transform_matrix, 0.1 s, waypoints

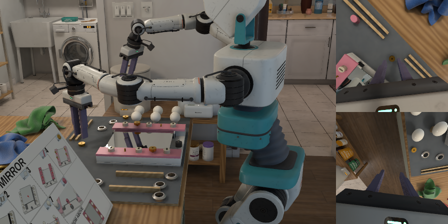R 674 -153 173, 32 -2 -95, 7 100 0, 56. L 628 269 64, 0 0 -100, 95 -31 0, 38. Base. Camera -273 1343 651, 41 -84 -35, -90 -43 -2
right matrix: -0.944 0.066 0.322 0.674 0.063 0.998 -0.021 -0.153 -0.323 0.001 -0.946 0.173; gripper: 0.056
left matrix: 0.312 0.950 -0.002 0.628 0.950 -0.312 -0.001 0.269 -0.002 -0.002 -1.000 0.064; gripper: 0.038
base: 0.000 0.000 0.000

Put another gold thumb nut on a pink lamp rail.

right matrix: -0.945 0.052 0.323 0.673 0.048 0.999 -0.022 -0.152 -0.324 -0.005 -0.946 0.173
left matrix: 0.316 0.949 0.000 0.628 0.949 -0.316 0.001 0.269 0.002 0.000 -1.000 0.060
